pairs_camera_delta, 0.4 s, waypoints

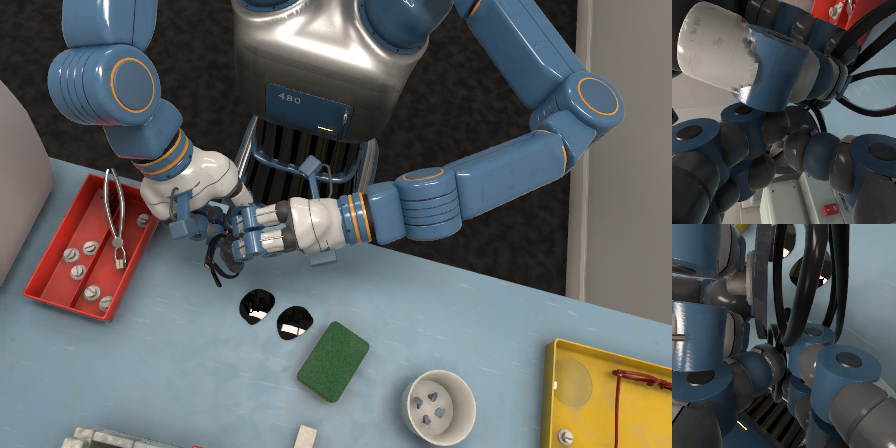R -140 -2 607, 31 56 76, -94 30 16, 0, tips 0 -11 115, 15 9 120, -15 9 120. L -105 21 580, -98 21 6, 11 23 97, 1, tips 0 12 108, 15 -7 111, -16 -16 109. Camera 719, 14 -37 -92

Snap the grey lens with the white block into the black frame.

R: position x=-1 y=-1 z=+0 grip=+1 thumb thumb_x=+0 thumb_y=+11 thumb_z=-8 index index_x=+1 index_y=-9 index_z=-4 middle middle_x=-1 middle_y=-13 middle_z=-7 | L: position x=-4 y=+2 z=+2 grip=-1 thumb thumb_x=+0 thumb_y=-1 thumb_z=-1 index index_x=+0 index_y=+0 index_z=+0 middle middle_x=+1 middle_y=+3 middle_z=-2
